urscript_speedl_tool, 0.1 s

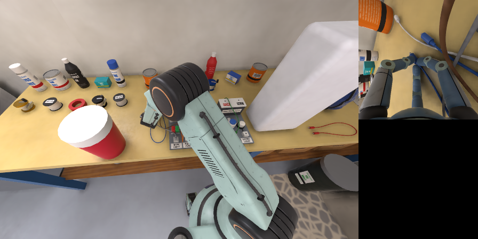R -175 626 527, -13 61 78, 10 79 -60, 8, tips 0 -17 146, 7 2 145, -12 2 145. Base. Head -5 55. Camera 639, 0 82 58, 100 0 0

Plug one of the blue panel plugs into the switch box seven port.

speedl(in_tool([0.000, 0.000, 0.000, 0.00, 0.00, 0.00]), a=5)
rq_move(255)
set_thumb([0.000, 0.019, 0.000])
set_index([-0.112, -0.051, -0.086])
set_middle([0.212, -0.112, -0.135])
set_base([0.000, 0.000, 0.00])
set_head([0.00, 0.00])
